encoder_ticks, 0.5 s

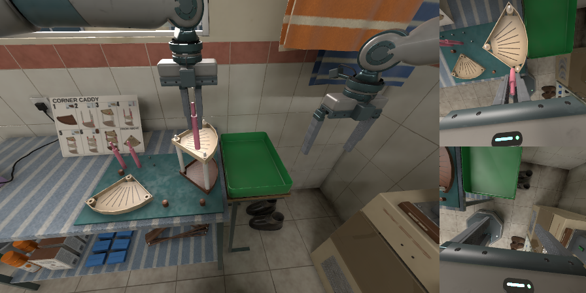R joints -22 131 25 119 123 -71 40, 476 -371 266, 0 0 -100, 0 -100 0, 128. L joints 125 19 -101 97 122 -88 74, 538 27 336, 0 0 -100, -1 -100 0, 17. Torso joints 668. Base. Camera 140 -10 583, 76 -7 -64, -9 -100 0
1801,3538,2327,3399,3445,1245,2499,128,3466,2259,900,3153,3438,1052,2892,17,668,0,0,2048

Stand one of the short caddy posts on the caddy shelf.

1801,3537,2328,3399,3446,1245,2499,128,3463,2231,908,3142,3441,1058,2910,0,668,0,0,2048
